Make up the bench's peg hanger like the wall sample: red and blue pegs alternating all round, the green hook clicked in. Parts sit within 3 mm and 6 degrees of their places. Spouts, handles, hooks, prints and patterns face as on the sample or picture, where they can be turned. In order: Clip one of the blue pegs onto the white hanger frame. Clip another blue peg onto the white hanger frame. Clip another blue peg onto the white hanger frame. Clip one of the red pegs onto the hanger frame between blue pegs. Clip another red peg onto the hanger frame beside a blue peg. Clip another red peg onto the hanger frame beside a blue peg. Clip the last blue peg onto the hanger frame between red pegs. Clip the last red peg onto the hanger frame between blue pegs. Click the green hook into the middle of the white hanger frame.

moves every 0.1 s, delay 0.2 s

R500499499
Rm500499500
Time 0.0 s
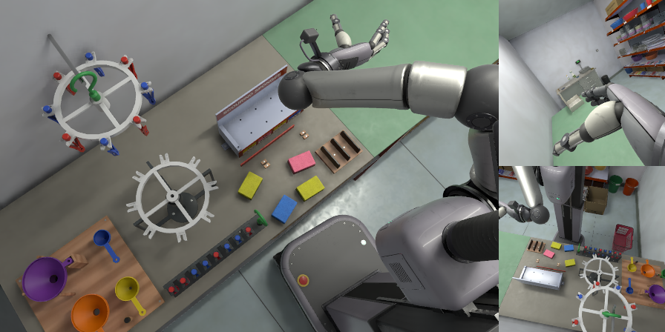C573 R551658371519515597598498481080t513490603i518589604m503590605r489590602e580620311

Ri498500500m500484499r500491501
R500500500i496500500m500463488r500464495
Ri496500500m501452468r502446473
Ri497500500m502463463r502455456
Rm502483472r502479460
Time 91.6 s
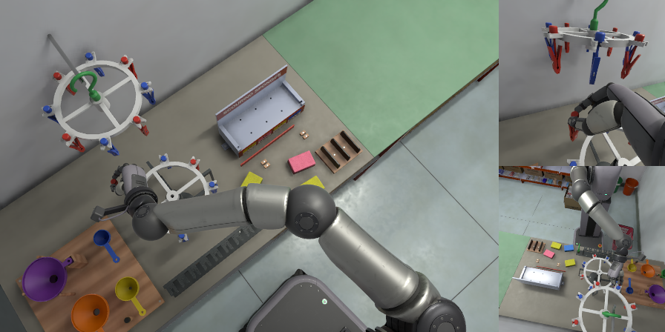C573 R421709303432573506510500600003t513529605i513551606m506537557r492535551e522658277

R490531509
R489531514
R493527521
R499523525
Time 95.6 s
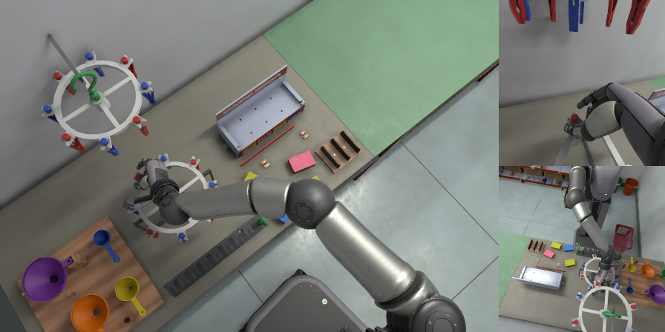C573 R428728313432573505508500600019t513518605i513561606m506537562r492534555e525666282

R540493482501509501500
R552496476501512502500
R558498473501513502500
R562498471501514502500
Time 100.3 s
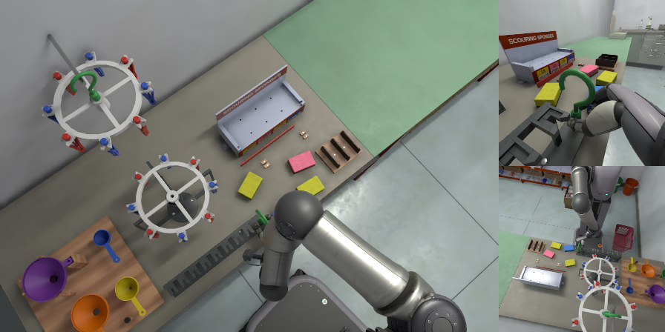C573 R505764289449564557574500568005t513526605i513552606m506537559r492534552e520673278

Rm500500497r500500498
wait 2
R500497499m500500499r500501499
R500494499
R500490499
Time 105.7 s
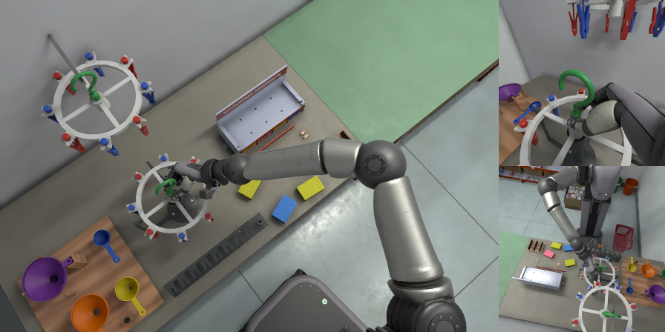C573 R450725301444564447431500573005t513526605i513552606m506537555r492535549e556664299

R499500497505498499500
R500501498
R500501498
R500502499
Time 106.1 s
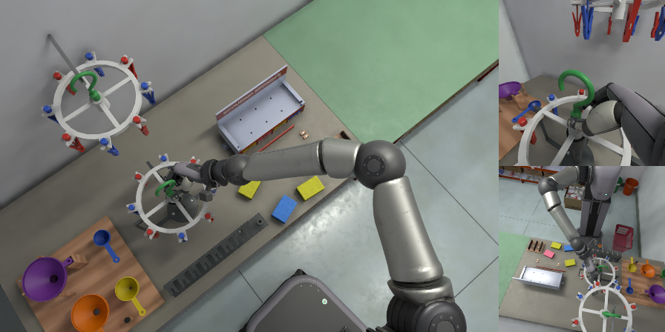C573 R449726301446567450430497571005t513526605i513552606m506537555r492535549e555663299

R500503499
R500503499
R500503499
R500503499
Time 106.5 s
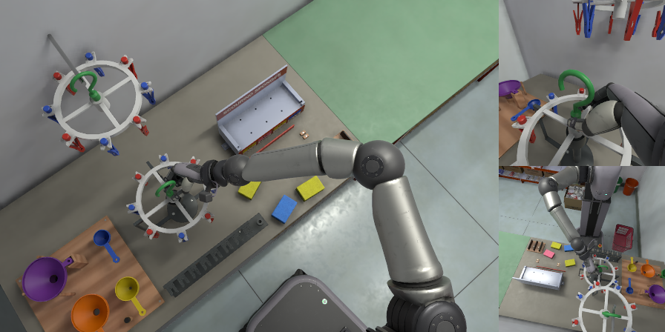C573 R449727301446567450430497571005t513526605i513552606m506537555r492535549e555664299

hold
hold
hold
R500501498
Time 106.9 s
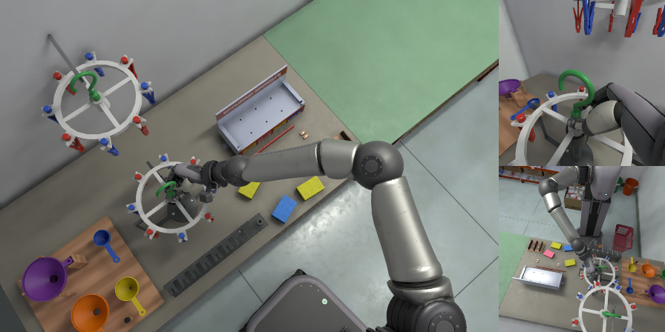C573 R449728301446567450430497571005t513526605i513552606m506537555r492535549e555665299

R500503498
R500505498
R500505499
R500506499500499500500
R500505500
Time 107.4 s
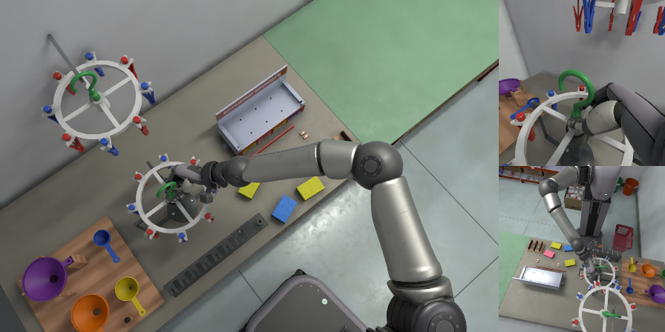C573 R449729301446567450430497571005t513526605i513552606m506537555r492535549e555666299

hold
R500503499500499500500
hold
hold
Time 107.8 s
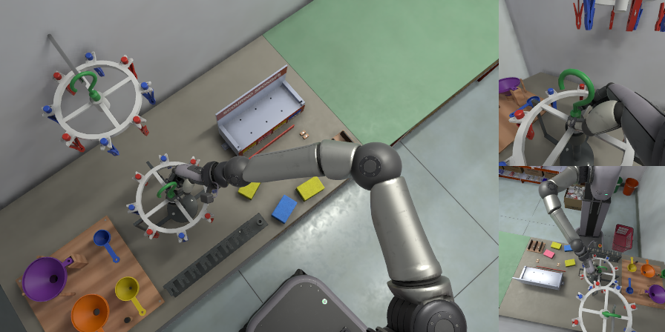C573 R450730301446567449429497571005t513526605i513552606m506537555r492535549e555668300

hold
R500503498t499510497i501492497
R500505498500499500500t499515495i502487495r500501499
R499506499t500517494i503485494m500500499
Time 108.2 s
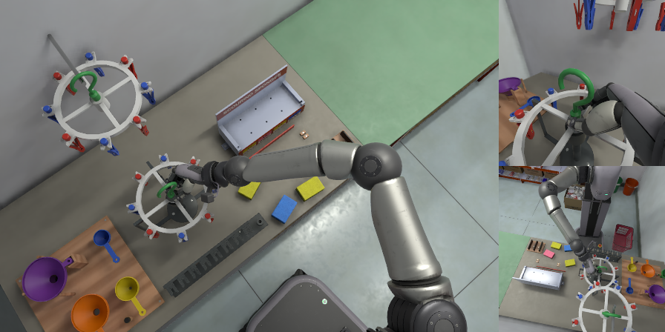C573 R450730301446567449429496570005t514527605i513552606m506537555r492535549e555668300

R499507499500498499500m500501498r500501498
Ri502485495
R500506499500499499500t498516494
hold
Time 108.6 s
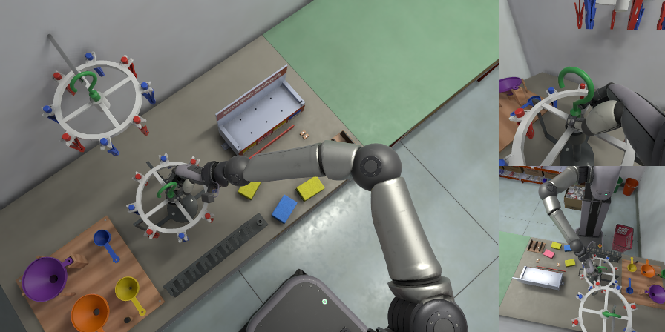C573 R449731301447567448428496569005t515527605i515552605m506538554r492536548e556670300

hold
hold
R500503499t498515495
R500502499500501499500t497513496i501487496m500500499
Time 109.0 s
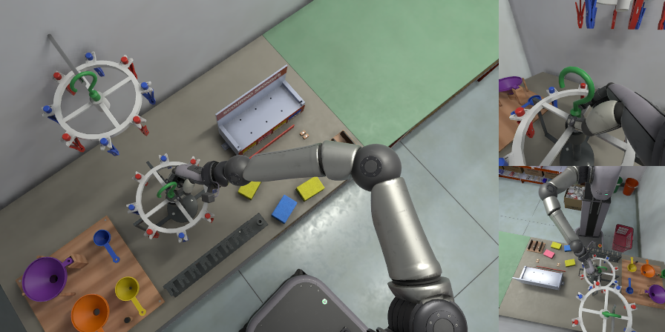C573 R450731301447567448428496569005t515528604i514552605m506538553r492536547e556671300

R500500499
R500500499t498512496i502488496
R500500499t498512496
Ri502489496
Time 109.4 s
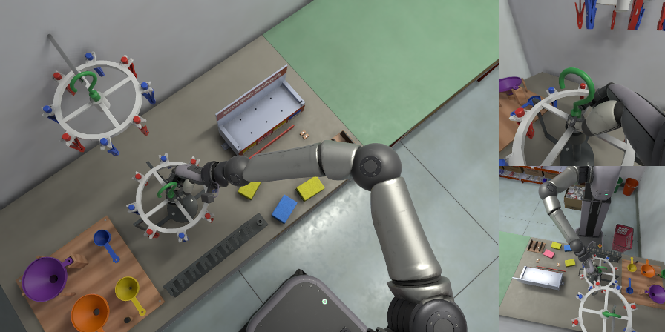C573 R450731301446567449428496570005t513527605i513552605m506538552r492536547e556669300

hold
hold
hold
R500499499t499510497i501490497
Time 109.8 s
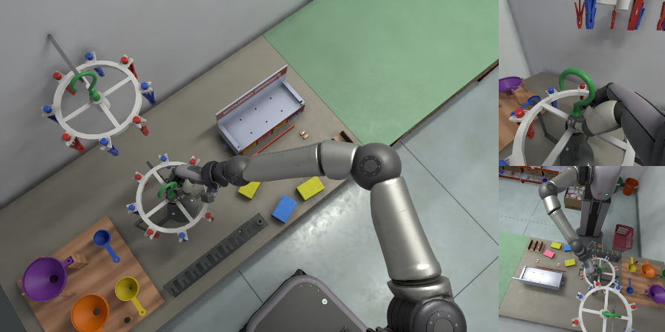C573 R450731301447567448428496570005t513527604i513552605m506538552r492536547e555669300

R500498499500501500500t499509497i501491498
Ri501492498
R500497499t499508498m500500501
hold
R500496499i501492498
Rt500508498r500500501
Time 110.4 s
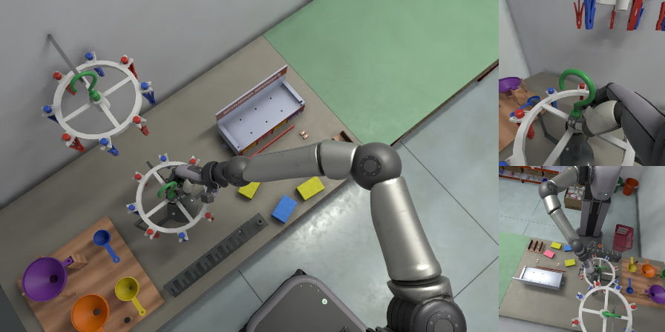C573 R450730301446567449429497570006t512527604i513552606m506538553r492536547e555668300

Rm500499501
hold
hold
hold
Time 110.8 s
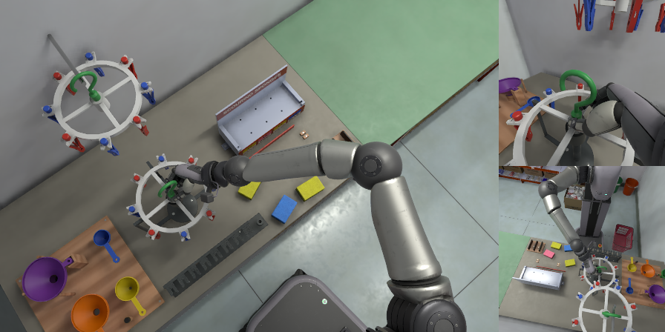C573 R450730301446567449429497570005t512527605i513553606m506537553r492536548e555667300

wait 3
R500499499500502500500
R500500499500504500500
R500501498500506500500
R500501499500505500500
